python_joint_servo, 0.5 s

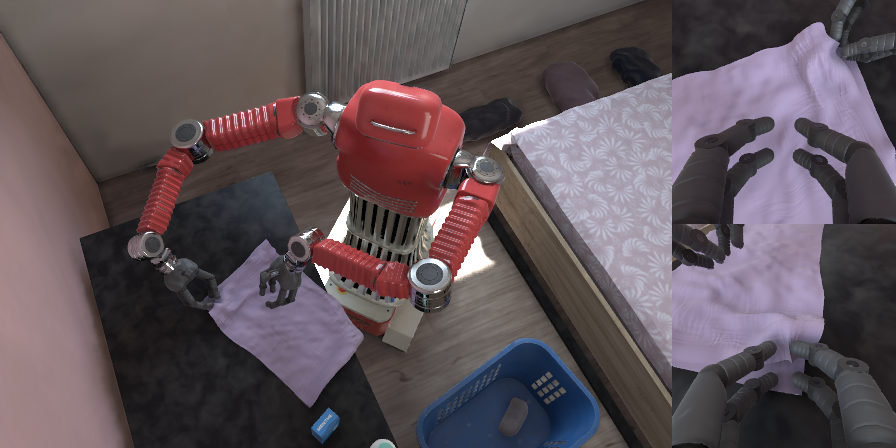R joints 78 60 -71 76 124 -74 11, 593 -314 767, 4 70 -71, 100 -7 0, 13, tips 19 -15 147, 18 14 147, -18 15 147, -18 -14 147. L joints 109 3 -103 100 -114 65 -17, 520 -155 800, 42 -28 -86, -54 -84 0, 19, tips 18 18 146, 18 -18 147, -18 -18 146, -18 18 146. Torso joints 269. Camera 992 244 2355, -43 -19 -88, -43 90 2
right.servo_j([1.361, 1.046, -1.243, 1.329, 2.156, -1.296, 0.184])
right.gripper.move(0.013)
right.move_thumb(0.019, -0.015, 0.147)
right.move_index(0.018, 0.014, 0.147)
right.move_middle(-0.018, 0.015, 0.147)
right.move_ring(-0.018, -0.014, 0.147)
left.servo_j([1.905, 0.049, -1.791, 1.751, -1.983, 1.132, -0.298])
left.gripper.move(0.019)
left.move_thumb(0.018, 0.018, 0.146)
left.move_index(0.018, -0.018, 0.147)
left.move_middle(-0.018, -0.018, 0.146)
left.move_ring(-0.018, 0.018, 0.146)
torso.move(0.269)

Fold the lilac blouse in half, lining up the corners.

right.gripper.move(0.012)
right.move_thumb(0.019, -0.014, 0.147)
right.move_middle(-0.018, 0.014, 0.147)
right.move_ring(-0.018, -0.015, 0.147)
left.servo_j([1.870, -0.175, -1.785, 1.731, -2.068, 1.170, -0.187])
left.move_middle(-0.018, -0.019, 0.146)
left.move_ring(-0.018, 0.017, 0.146)
